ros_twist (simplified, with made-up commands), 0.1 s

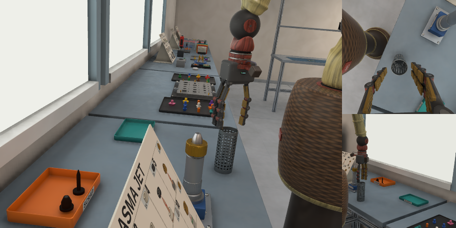R 369 136 169, 0 0 -100, 79 61 0, 76. Camera 349 1022 460, 21 -92 -31, -97 -25 8

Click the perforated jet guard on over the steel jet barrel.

twist: {linear: {x: 0.000, y: 0.000, z: -0.116}, angular: {x: 0.00, y: 0.00, z: 0.00}}
gripper: {position: 0.070}
